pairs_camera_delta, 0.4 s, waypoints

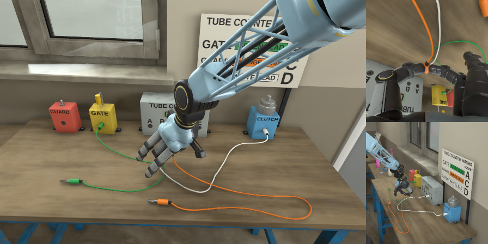R -42 103 711, -27 60 76, -80 30 -52, 7, tips 0 -16 159, 30 95 177, 0 14 160, -30 94 176. Base. Camera 1342, 4 -84 -54

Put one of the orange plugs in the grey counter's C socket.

position x=+6 y=-32 z=+56 rotation rx=+1.2 ry=+23.0 rz=+11.5 grip=-7 thumb thumb_x=+0 thumb_y=+19 thumb_z=-13 index index_x=+0 index_y=+0 index_z=+0 middle middle_x=+0 middle_y=-29 middle_z=-21 ring ring_x=+0 ring_y=+0 ring_z=+0 | base forward=+0 left=+0 turn_left=+0.0
